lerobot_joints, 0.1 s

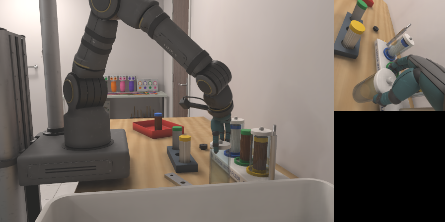R joints 58 24 24 112 37 50 -111, 421 -135 115, 0 0 -100, 64 77 0, 55, tips 13 5 105, 20 73 105, 6 72 105. Torso joints 582. Base. Camera 144 -812 328, 18 97 -16, 98 -19 0
{"j1.pos": 57.5, "j2.pos": 23.6, "j3.pos": 23.8, "j4.pos": 111.6, "j5.pos": 37.2, "j6.pos": 50.2, "j7.pos": -111.3, "grip.pos": 68, "thumb_x.pos": 13.1, "thumb_y.pos": 5.3, "thumb_z.pos": 104.6, "index_x.pos": 20.2, "index_y.pos": 72.5, "index_z.pos": 105.3, "middle_x.pos": 5.6, "middle_y.pos": 72.3, "middle_z.pos": 105.3, "t1.pos": 581.5, "forward.pos": 0.0, "left.pos": 0.0, "turn_left.pos": 0.0}

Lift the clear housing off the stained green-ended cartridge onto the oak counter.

{"j1.pos": 57.2, "j2.pos": 19.5, "j3.pos": 23.9, "j4.pos": 110.1, "j5.pos": 36.8, "j6.pos": 54.3, "j7.pos": -107.4, "grip.pos": 79, "thumb_x.pos": 13.1, "thumb_y.pos": 0.4, "thumb_z.pos": 104.6, "index_x.pos": 20.2, "index_y.pos": 77.2, "index_z.pos": 105.3, "middle_x.pos": 5.6, "middle_y.pos": 77.9, "middle_z.pos": 105.3, "t1.pos": 581.6, "forward.pos": -0.1, "left.pos": 0.1, "turn_left.pos": 0.0}
